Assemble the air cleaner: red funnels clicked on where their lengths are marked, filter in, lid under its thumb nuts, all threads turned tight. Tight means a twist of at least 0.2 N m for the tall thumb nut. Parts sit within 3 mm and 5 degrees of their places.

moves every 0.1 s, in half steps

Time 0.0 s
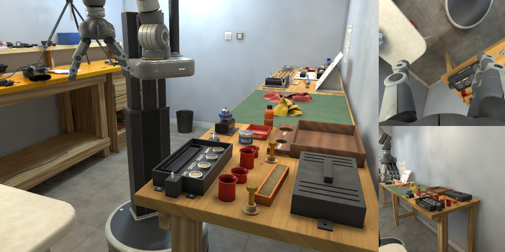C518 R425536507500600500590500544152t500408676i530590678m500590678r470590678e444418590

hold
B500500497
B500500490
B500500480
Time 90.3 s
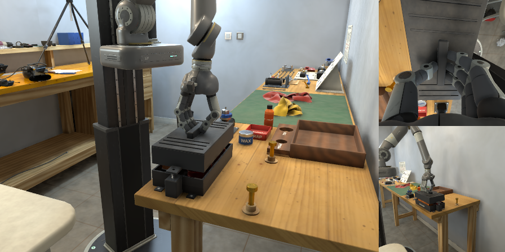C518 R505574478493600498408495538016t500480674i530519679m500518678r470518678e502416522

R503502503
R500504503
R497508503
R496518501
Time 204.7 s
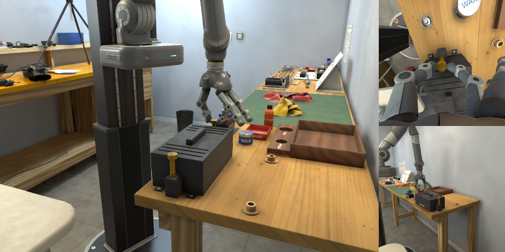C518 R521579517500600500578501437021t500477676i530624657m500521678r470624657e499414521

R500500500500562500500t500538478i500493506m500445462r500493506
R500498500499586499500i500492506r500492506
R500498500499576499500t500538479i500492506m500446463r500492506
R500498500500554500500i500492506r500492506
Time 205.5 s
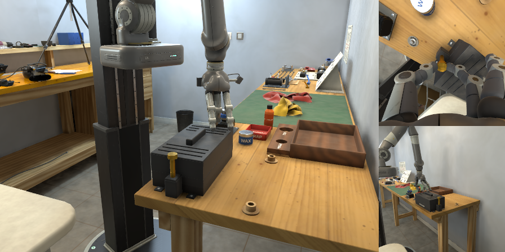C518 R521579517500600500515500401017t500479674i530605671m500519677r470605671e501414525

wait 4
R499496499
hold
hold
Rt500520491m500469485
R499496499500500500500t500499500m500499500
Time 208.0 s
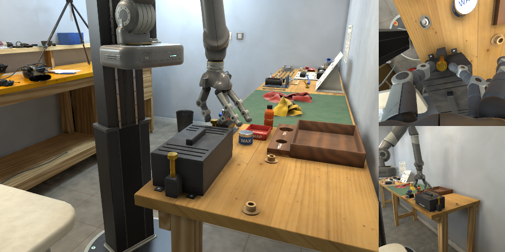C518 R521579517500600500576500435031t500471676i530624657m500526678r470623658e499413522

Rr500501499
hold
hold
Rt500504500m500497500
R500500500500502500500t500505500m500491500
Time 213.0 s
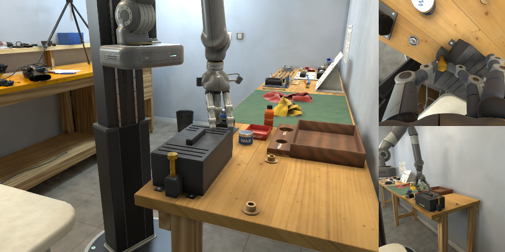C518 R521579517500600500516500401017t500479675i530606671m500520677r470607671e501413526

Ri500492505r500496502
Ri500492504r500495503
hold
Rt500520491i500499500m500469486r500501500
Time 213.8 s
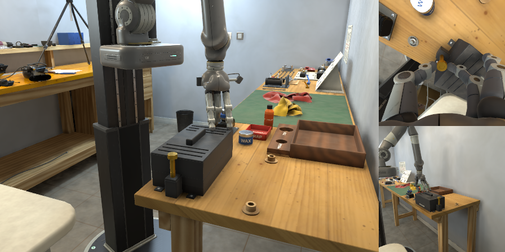C518 R521579517500600500515500401023t500476675i530601674m500523677r470603674e501413526

Rt500493500i500507496m500507500r500508495
Rt500491500i500515491r500516489
Ri500516489m500505501r500516488
Rt500496501i500515489m500503501r500508494
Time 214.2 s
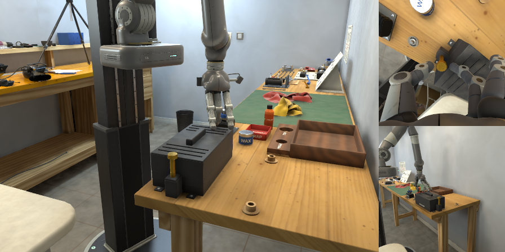C518 R521579517500600500514500401038t500468675i530615664m500529678r470615665e501413526

Ri500510492r500505496
R499488501r500505496
R499468501i500503497r500505496
R499446499i500502498r500505496
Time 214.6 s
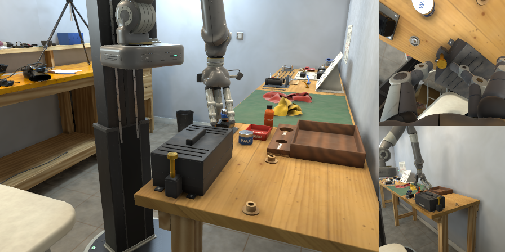C518 R521574517500600500515500401040t500467676i530623658m500530678r470619662e498411528

R499428499r500505496e429454522
R500418500r500505495
R500416500
R500424500
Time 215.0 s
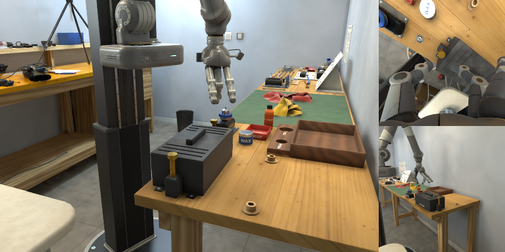C518 R521556517500600499514499401040t500467676i530624657m500530678r470623658e481400535

R500438500
R500460500
R500484500
hold
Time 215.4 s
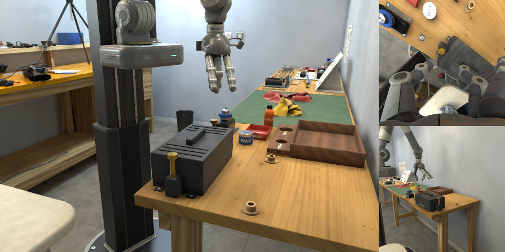C518 R521549517500600500514500401040t500467676i530624657m500530678r470624657e472397540

hold
hold
R500510500500490500500t500504500m500497500
R501524499500478500500t500508498i500498502m500488497r500498502
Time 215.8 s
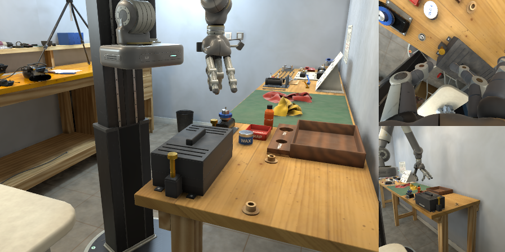C518 R521551517500600500520500402037t500468676i530624657m500529678r470624657e473397539

R501542499500462500500t500504500i500501500m500497500r500501500
R500556500500448500500t500510497i500498502m500486496r500498502
R499570501500436500500t500499500i500501499m500504501r500501499
R500576500500430500500
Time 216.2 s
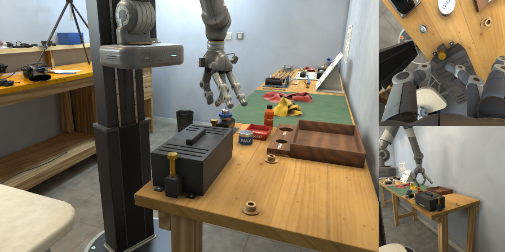C518 R521564517499600500559501419024t500474675i530622659m500521677r470624658e484402531

R500574500501434499500
R500566500500446497500t500498501m500503501
R499552501499464499500
R499534501499480499500
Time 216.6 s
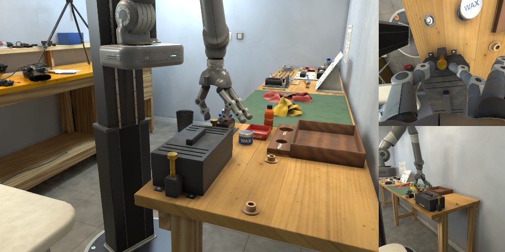C518 R521578517500600500584500446032t500471676i530622659m500527678r470625657e497412523

R500516500
hold
R497498500500500500500
hold
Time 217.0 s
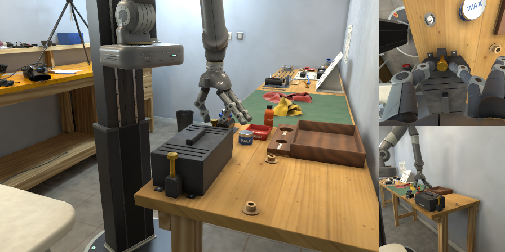C518 R521579517500600500585500448032t500471676i530622659m500527678r470625657e499413522

R500500500
Rt500504500m500496500
Rt500505500m500495500
R500500500500502500500t500505500m500495500
R500500500500504500500t500505500m500495500
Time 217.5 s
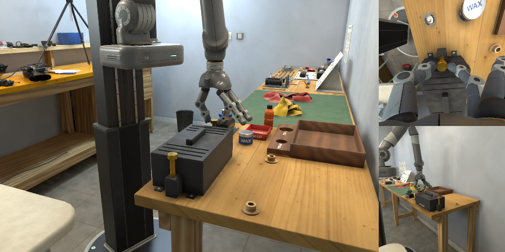C518 R521579517500600500585500447024t500475676i530622659m500523678r470625657e499413522

R500500500500506500500t500505500m500499500
R500500500500518500500t500507498i500502498m500489496r500499501
R500500500500532500500t500521490i500499501m500466483r500494505
R500500500500544500500t500534481i500495504m500449467r500493506
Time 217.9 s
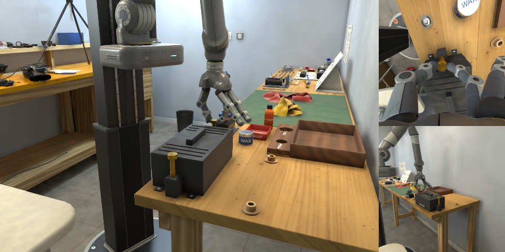C518 R521579517500600500576500436019t500478676i530622660m500520677r470623658e500414523

R500500500500552500500t500536480i500492506m500447465r500492506
R500498500500558500500t500536480i500491507m500446464r500492506
R500498500500558500500t500537479i500492506m500445463r500492506
R499498499500554500500i500492505r500492505
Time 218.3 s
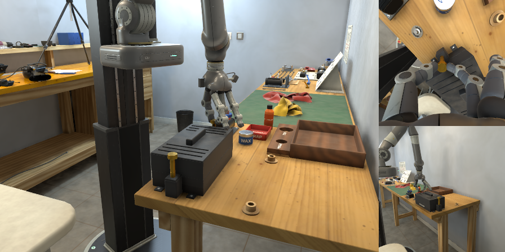C518 R522579517501600500544500410017t500479675i530612667m500519677r470613666e501414525

R493498496501548501500r500492505
R492498497501538501500t500536480i500495503m500447464r500492505
R489498497500528503500i500493504r500492505
R483498497500516503500t500534481m500450466r500492505
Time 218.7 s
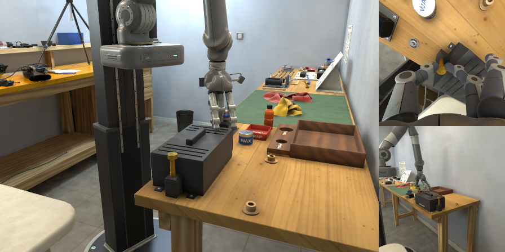C518 R524579517501600500517500401012t500481674i530604672m500516676r470604672e502414527

Rt500532483m500454469r500492504
Rt500530484i500497501m500456472
Rt500529486i500497501m500458474
Rt500522490i500499501m500467482
Rt500508497i500501500m500488495r500501500
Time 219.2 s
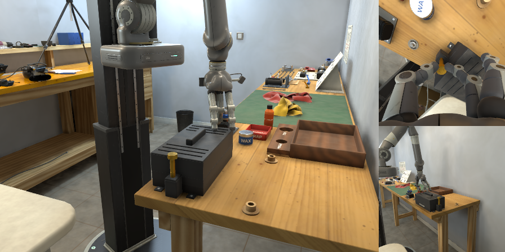C518 R524579517501600500514500401012t500480674i530598675m500516676r470596676e502414527

Rt500499500i500502499m500501500
Rt500498500m500501500
Rt500498500m500502500
Rt500498499m500501499
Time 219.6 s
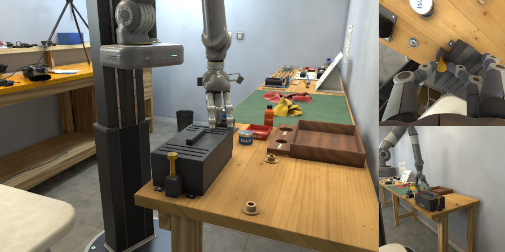C518 R521579517500600500514500401022t500476675i530600674m500521678r470597676e502413527

Rt500491500i500512493m500509500r500513492
Rt500489500i500516490m500511500r500520488
Rt500492501i500516489m500509501r500520487
Rt500498501i500513490m500503501r500514489
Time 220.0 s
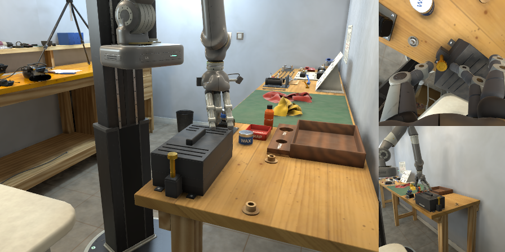C518 R521579517500600500514500401040t500467675i530614665m500531678r470615665e502413527

R500496500i500509492r500509493
R500478500i500506495m500499500r500506495
R499458501
R499436501r500501499
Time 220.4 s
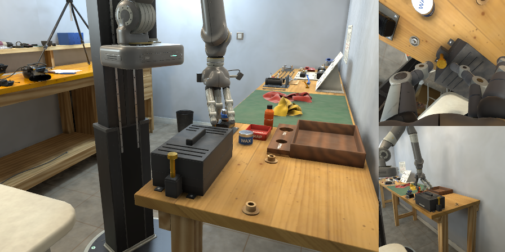C518 R521574517500600500514500401040t500467676i530624657m500531678r470624658e497410529

R500422500i500501499
R500416500
R500418500
R500430500
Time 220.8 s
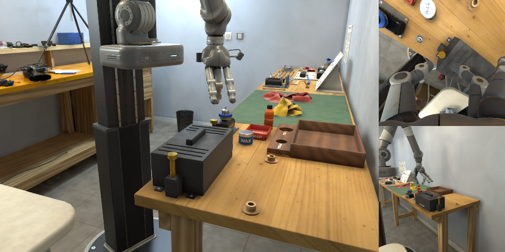C518 R521556517500600500514500401040t500468676i530625657m500531678r470624657e480399538

R500448500
R501472499
hold
hold
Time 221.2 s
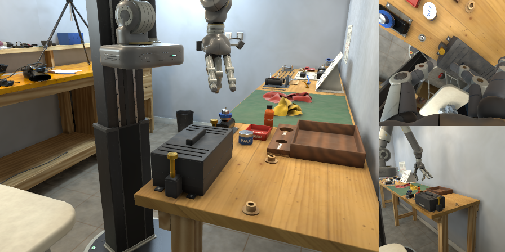C518 R521549517500600500514500401040t500468676i530625657m500531678r470624657e474397542

hold
hold
hold
hold
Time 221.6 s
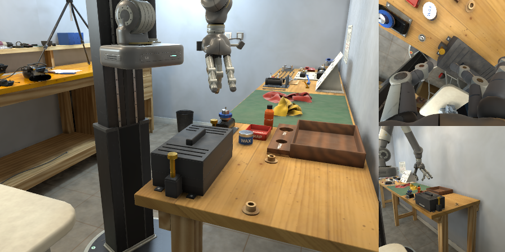C518 R521549517500600500514500401040t500468676i530625657m500531678r470624657e474397542

hold
hold
hold
hold
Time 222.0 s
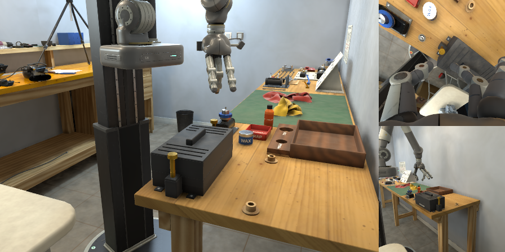C518 R521549517500600500514500401040t500468676i530625657m500531678r470624657e474397542

hold
hold
hold
hold
